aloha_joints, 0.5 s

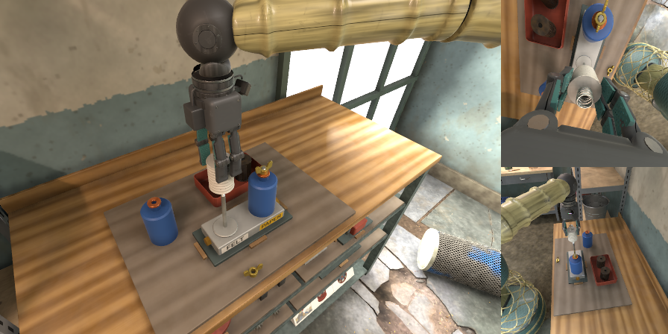R joints 129 12 76 91 -51 -85 -32, 643 181 257, -1 0 -100, -97 -26 1, 49. Torso joints 469. Camera 246 272 593, 71 -27 -65, -35 -94 1
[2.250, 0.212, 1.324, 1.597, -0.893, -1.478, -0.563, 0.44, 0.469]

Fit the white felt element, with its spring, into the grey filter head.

[2.234, 0.216, 1.327, 1.610, -0.911, -1.469, -0.553, 0.40, 0.470]
